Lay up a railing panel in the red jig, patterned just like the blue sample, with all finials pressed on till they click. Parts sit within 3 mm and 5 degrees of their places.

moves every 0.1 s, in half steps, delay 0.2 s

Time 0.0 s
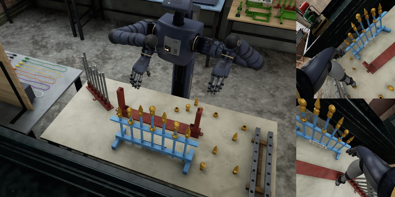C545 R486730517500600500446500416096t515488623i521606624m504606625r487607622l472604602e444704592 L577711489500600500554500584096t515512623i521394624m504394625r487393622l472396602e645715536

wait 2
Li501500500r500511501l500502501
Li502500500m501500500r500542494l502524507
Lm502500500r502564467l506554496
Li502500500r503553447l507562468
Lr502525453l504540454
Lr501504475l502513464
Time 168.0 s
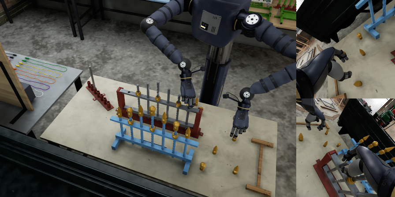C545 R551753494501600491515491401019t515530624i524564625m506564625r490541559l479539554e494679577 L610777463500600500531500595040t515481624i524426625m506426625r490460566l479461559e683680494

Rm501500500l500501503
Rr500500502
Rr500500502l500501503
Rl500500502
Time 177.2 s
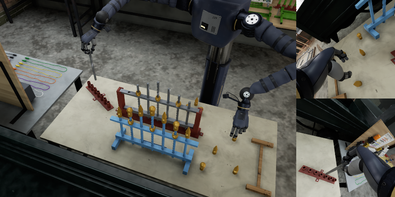C545 R406716568493600495419491442004t514536624i524553625m506557625r490543556l478542551e471660654 L610776463500600500531500595040t515481624i524426625m506426625r490460566l479461559e683680494

R572442446
R576448445
R578458445
R580472445e503470464
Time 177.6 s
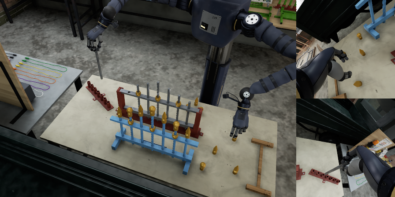C545 R422702555493600495419491442004t514536624i523553625m506557625r490543555l478542551e471653648 L610776463500600500531500595040t515481624i524426625m506426625r490460566l479461559e683680494

R582484447
R584492447
R584496445
R582498447
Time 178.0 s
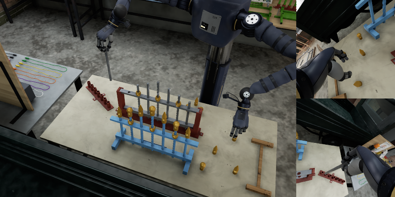C545 R437697545493600495419491442004t514536624i523553625m506557625r490543555l478542551e471649642 L610776463500600500531500595040t515481624i524426625m506426625r490460566l479461559e682680494

R576498451
R565498460
R551498468
R537504479500502498500
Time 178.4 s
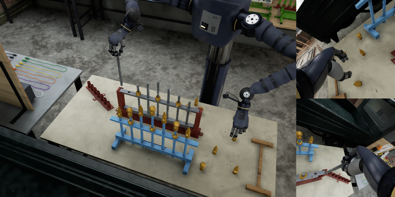C545 R454697533493600495419491442004t514536624i523553625m506557625r490543555l478542551e472646631 L610777463500600500531500595040t515481624i524426625m506426625r490460566l479461559e682680494

R524512487
R514518492500500500500e504498486
R508520496
hold
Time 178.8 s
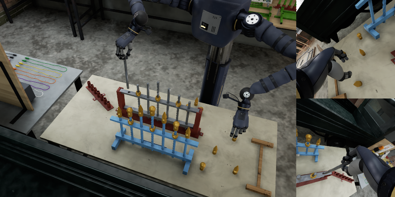C545 R463698528493600495418492443004t514536624i523553625m506557625r490543555l478542551e473645624 L610777463500600500531500595040t515481624i524426625m506426625r490460566l479461559e682680494

R500502502
R500498502
hold
hold
